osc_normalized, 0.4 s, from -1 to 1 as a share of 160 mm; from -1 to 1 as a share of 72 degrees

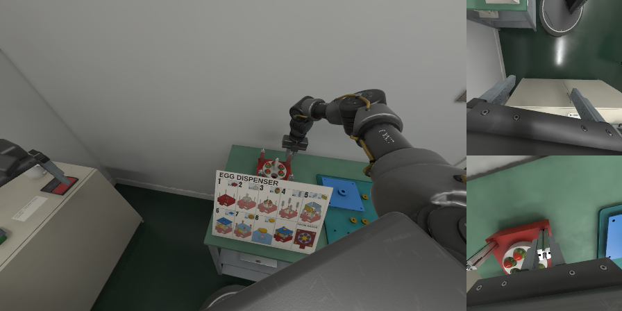R 570 -529 128, -1 0 -100, -55 -83 0, 20. L 429 281 461, 0 0 -100, -71 71 0, 110. Base. Camera 123 -29 774, 64 -26 -73, -38 -93 0

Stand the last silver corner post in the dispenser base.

[0.002, 0.004, 0.019, 0.015, -0.017, 0.000, 1.00, 0.000, 0.000, 0.000, 0.000, 0.000, 0.000, -1.00, 0.000, 0.000, 0.000]
